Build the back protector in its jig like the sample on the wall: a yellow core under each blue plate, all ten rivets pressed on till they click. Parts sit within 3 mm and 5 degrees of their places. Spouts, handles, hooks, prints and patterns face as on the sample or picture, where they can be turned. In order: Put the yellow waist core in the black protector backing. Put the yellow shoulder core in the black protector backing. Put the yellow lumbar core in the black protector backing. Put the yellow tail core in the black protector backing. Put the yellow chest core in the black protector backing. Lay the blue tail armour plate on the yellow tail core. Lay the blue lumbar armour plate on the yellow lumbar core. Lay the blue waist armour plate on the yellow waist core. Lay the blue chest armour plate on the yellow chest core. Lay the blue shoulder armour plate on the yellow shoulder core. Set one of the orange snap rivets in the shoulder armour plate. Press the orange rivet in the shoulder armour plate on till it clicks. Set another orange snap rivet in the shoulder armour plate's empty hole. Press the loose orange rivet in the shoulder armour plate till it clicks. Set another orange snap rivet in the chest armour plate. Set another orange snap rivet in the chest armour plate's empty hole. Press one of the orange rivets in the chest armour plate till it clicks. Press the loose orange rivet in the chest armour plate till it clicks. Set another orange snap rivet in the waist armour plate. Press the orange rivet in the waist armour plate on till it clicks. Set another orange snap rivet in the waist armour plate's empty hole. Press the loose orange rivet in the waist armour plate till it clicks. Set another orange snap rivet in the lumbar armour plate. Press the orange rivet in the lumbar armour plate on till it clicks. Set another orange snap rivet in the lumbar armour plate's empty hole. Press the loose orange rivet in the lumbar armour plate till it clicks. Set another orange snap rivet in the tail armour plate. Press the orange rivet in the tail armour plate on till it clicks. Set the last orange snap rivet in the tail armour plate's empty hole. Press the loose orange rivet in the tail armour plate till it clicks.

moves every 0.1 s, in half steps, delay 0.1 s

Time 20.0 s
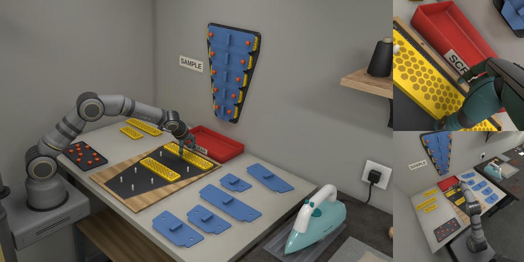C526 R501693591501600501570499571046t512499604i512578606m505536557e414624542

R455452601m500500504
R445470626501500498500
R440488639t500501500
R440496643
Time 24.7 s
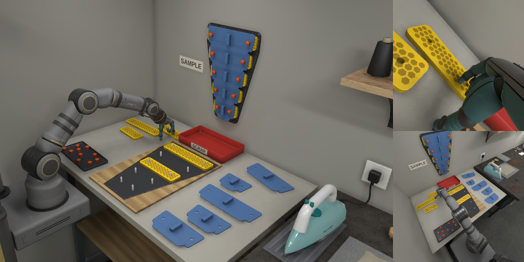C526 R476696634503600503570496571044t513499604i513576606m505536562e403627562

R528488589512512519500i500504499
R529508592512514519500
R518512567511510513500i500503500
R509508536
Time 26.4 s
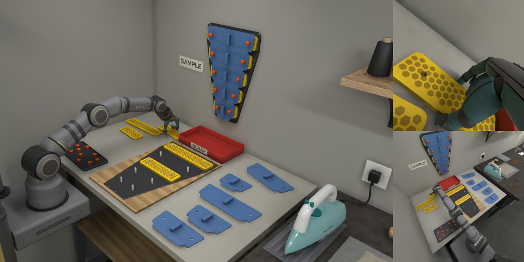C526 R479699650492599512577499563037t513505604i513572606m505536562e410644570

R500496500i500497500
R500482500t500503500i500498500
R502466501t500508500i500493500m500500499
R499446497t501513499i501487499m500500497
R497434489i501487499
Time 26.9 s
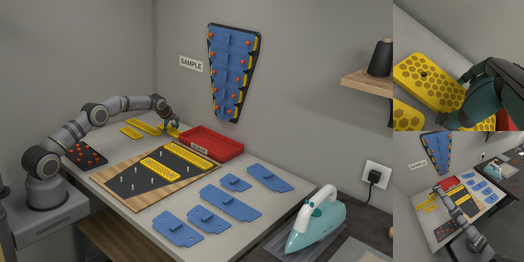C526 R479696650492599512577499564034t513507604i512572606m505536561e410644570

R493420461t500514499i501485499m500500497
R488418427500498500500m500500497e464404455
R482436386500496500500
R474462356500496500500t501515499m500500497
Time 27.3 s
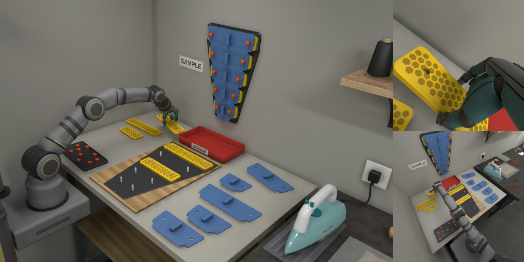C526 R478683643492599512577498564034t513507604i513571606m505537557e407636566

R469484342500496500500
R467494338499496502500
R467498338497494501500m500500498
R470500337497494501500
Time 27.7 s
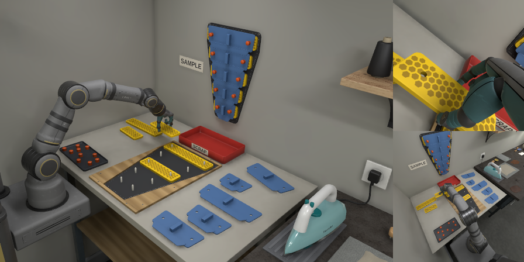C526 R473680618492599512575498566034t513508605i512571606m505536555e399617550

R470502337
R470502337499494502500m500501499
R470502337
R470500337499494502500
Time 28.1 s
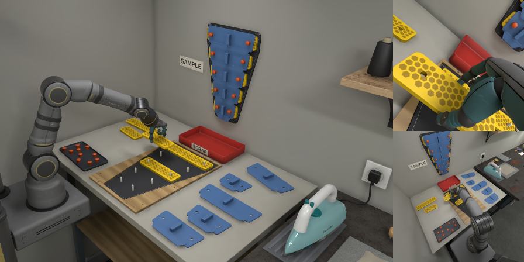C526 R468680591492599512573498568034t513508605i512571606m505537553e390608534

R470500337
R471502338499494502500
R472510345
R476522362499494502500
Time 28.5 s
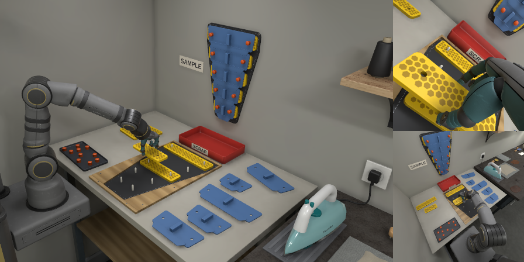C526 R462680564492599512571498570034t513508605i512571606m505537553e380605524

R482534398
R490540438
R498540473
R501534491
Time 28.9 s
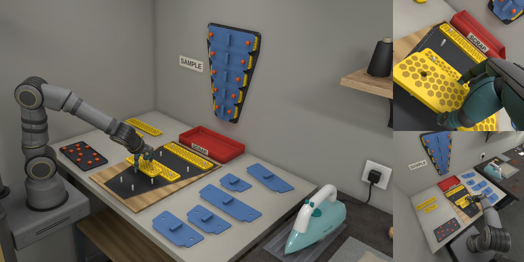C526 R459686548491599511570498571034t513508605i512571606m505537553e377605521

R502520497
hold
hold
R502502501
